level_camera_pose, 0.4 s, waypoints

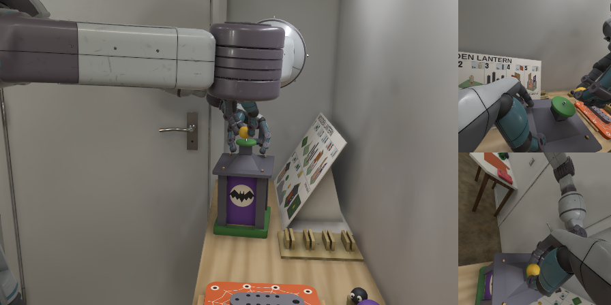R 50 289 1262, 17 97 16, -69 0 72, 24, tips 21 35 153, 34 80 154, 9 80 154. L 67 375 1371, -9 72 -69, -99 0 12, 45, tips 21 -13 151, 22 -103 152, 9 -54 93. Base. Camera 1414, 1 27 96, 100 -2 0
R513572565517597516431500572024t500500500i500500500m500500500 L517594593491572431401500512045t500500500i500500500m500500500 B500500500

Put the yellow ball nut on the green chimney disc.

R514572575517597517426501567009t501515496i499493498m500493497 L517593593491572431401500512045
